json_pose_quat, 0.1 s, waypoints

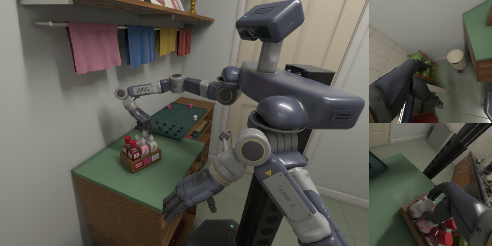R 497 -288 167, -1 1 -100, -94 34 1, 40, tips 16 19 124, 24 74 126, 6 74 125, -10 40 66, -21 39 59. L 293 294 264, 0 0 -100, -100 0 0, 96, tips 15 12 123, 21 -106 124, 4 -106 125, -13 -107 122, -28 -104 102. Base. Camera 343 619 678, -6 -89 -45, -100 5 4
{"right": {"position": [0.497, -0.288, 0.167], "rotation": [0.001, 0.572, -0.820, -0.004], "gripper": 0.040, "thumb": [0.016, 0.019, 0.124], "index": [0.024, 0.074, 0.126], "middle": [0.006, 0.074, 0.125], "ring": [-0.010, 0.040, 0.066], "little": [-0.021, 0.039, 0.059]}, "left": {"position": [0.293, 0.294, 0.264], "rotation": [0.001, 0.707, -0.707, -0.001], "gripper": 0.096, "thumb": [0.015, 0.012, 0.123], "index": [0.021, -0.106, 0.124], "middle": [0.004, -0.106, 0.125], "ring": [-0.013, -0.107, 0.122], "little": [-0.028, -0.104, 0.102]}, "base": [0.000, 0.000, 0.000]}

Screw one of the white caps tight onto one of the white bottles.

{"right": {"position": [0.497, -0.290, 0.167], "rotation": [0.001, 0.573, -0.819, -0.001], "thumb": [0.016, 0.019, 0.125], "middle": [0.006, 0.075, 0.125], "ring": [-0.010, 0.039, 0.065]}, "left": {"rotation": [0.002, 0.707, -0.707, 0.000]}}
